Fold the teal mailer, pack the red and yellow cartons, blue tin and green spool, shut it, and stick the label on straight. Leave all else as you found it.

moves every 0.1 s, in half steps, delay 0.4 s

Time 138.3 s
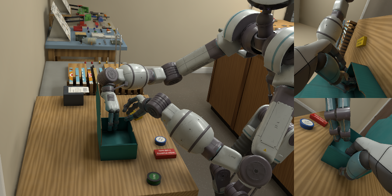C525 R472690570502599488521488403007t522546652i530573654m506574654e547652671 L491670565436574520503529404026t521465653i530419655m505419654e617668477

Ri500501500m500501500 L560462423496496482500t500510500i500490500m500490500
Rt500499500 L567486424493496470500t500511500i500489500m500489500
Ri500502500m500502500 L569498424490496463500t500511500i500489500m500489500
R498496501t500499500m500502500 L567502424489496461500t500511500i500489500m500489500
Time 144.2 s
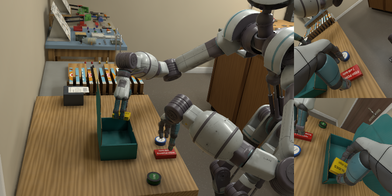C525 R483666561500600500486500401045t521524653i530589655m505590654e544647674 L538676527500600500524500403071t521488653i530397655m506396655e634649447

R508514455499478503500
R504504485
hold
hold
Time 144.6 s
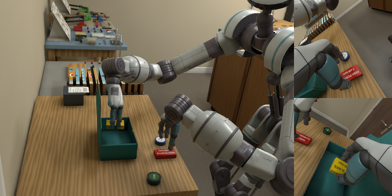C525 R478668541501600500513500401045t521524653i530589655m505590654e535643652 L538676527500600500524500403071t521488653i530397655m506396655e635649447

hold
Rt501510498
R498518501 L500506500
R499548503 L500516500
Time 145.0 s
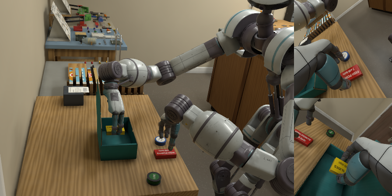C525 R480669535500600500523500403045t521524653i530589655m505590654e534642646 L538676527500600500524500403071t521488653i530397655m506396655e635649447

R499574503 L501524502
R500582500 L500526500
R500570500 L500526500
R502546499 L502528499
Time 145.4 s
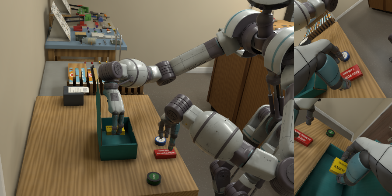C525 R479670535500600500523500403045t522524653i530589655m505590654e534643646 L538676527500600500524500403071t521488653i530397655m506396655e635649447

R500522500500500500500 L503520501
R500508500 L501510502
hold
hold
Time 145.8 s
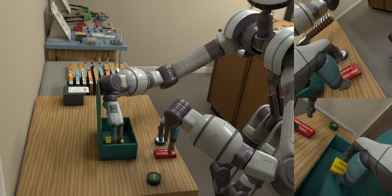C525 R479686535500600500523500403045t522524653i530589655m505590654e538648646 L538682527500600500524500403071t521488653i530397655m506396655e636651448

hold
hold
hold
L501498497
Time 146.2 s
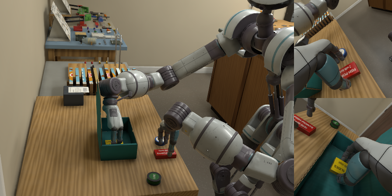C525 R479689535500600500523500403045t522524653i530589655m505590654e539649645 L538684528500600500524500403071t521488653i530397655m506396655e637651448

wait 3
R500502500t501505500i500497500m500498500 L497518499t500496500i500503500m500504500
R500504500t499500500i500499500m500499500 L495534498500498500500t500493500i500507500m500507500
R502506499t500499500i500501500m500501500 L497536497t500490500i500510500m500510500
L497526499t500489500i500511500m500511500
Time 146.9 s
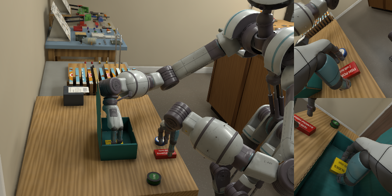C525 R479689535500600500523500403045t522524653i530589655m505590654e539649646 L538684527500600500524500403071t521488653i530397655m506396655e637651448

Rt500500499i500501500m500502500 L497514499t500490500i500511500m500511500
Rt500499500i500501500 Lt500490500i500505500m500505500
Rt500495500i500506500m500505500 Lt500501500i500505500
R500492500t500492501i500510500m500508500 L500498500t500499499i500502499m500501499
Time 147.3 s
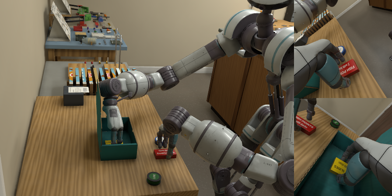C525 R479690535500600500523500403047t522522653i530590655m505590655e539649646 L538689527500600500525500403058t521481654i530403655m506403655e638653449

R500456500t500494500i500508500 L500488500t500495499i500505499m500503499
R498414501t500498500 L500472500t501490498i500505499m500504499
R499394503 L500440500m500503499
R501402508500504500500 L500414500t501490498i500506499m500504499
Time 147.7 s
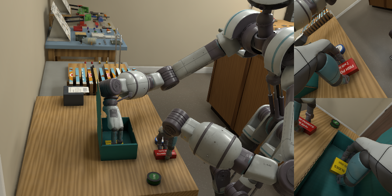C525 R479690535500600500523500403052t522520653i530593655m505593655e539649646 L537691527500600500525500403043t521474654i530411655m506411655e638653450

R498424529500514500500 L489406500
R495450553499524498500 L474418501i500507499
R494472570497532499500 L447446499
R494480579497536499500 L422470497
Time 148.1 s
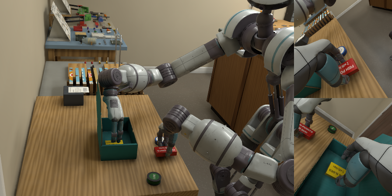C525 R479675536500600500522500403064t522515653i530600655m505600655e536645646 L537685527500600500525500403041t522473653i530413655m506412654e637651448

R494482581498538501500 L404488496499502498500
R494482579498540501500 L395496496
R495482579498538501500 L395500494
R494482581497538499500 L395500494
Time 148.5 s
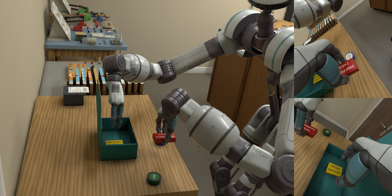C525 R479663545499600499507499400064t522516653i530601655m505600655e536643656 L532668526499600500525500403040t522473653i530413655m506413654e628647448

R494482581497538499500 L393500495
R494484581498538501500 L394502499499502503500
R494484579500538500500 L400502502
R495482579500538500500 L413506512
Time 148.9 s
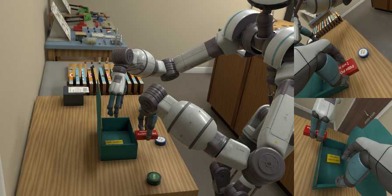C525 R478660559499600498482498402064t522515653i530601655m505600655e543646673 L514667526501600500524500403040t522474653i530413655m506413654e610646455

R495480579498538501500 L438516532
R496482574498536501500 L463522549
R499490546500522500500 L484516538499500503500
R501496517 L496506515
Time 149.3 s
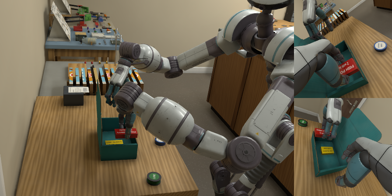C525 R476655579498600496453496412064t522515653i530601655m505600655e550646687 L489667525501600500523500403040t522474653i530413655m506413654e593642464

hold
R498500496
R499500498500500500500
hold
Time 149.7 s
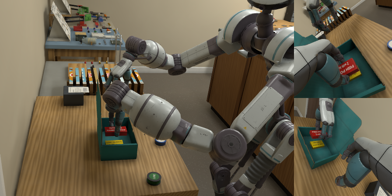C525 R475652592497600496434495425064t522515653i530601655m505600655e556645698 L480670532501600500523500403040t522474653i530413655m506413654e584642472

L502498504
hold
L500500500
hold
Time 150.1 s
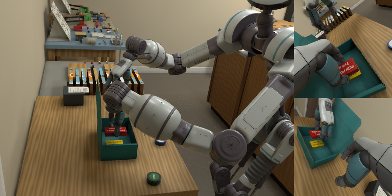C525 R475652593497600496433495426064t522515653i530601655m505600655e556645698 L480670532500600500523500403040t522474653i530413655m506413654e585642472

hold
hold
L499526503
L497552503
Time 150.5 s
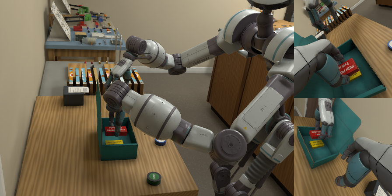C525 R475652593497600496433495426064t522515653i530601655m505600655e556645698 L480670533500600500523500403040t522474653i530413655m506413654e585642472

L498568501
L497560499
L500546500
L501528502
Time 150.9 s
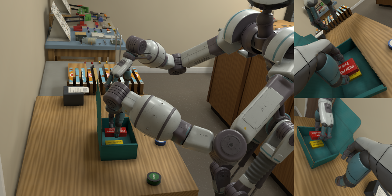C525 R475652593497600496433495426064t522515653i530601655m505600655e556645698 L480672533500600500523500403040t522474653i530413655m506413654e585642472

hold
hold
hold
hold
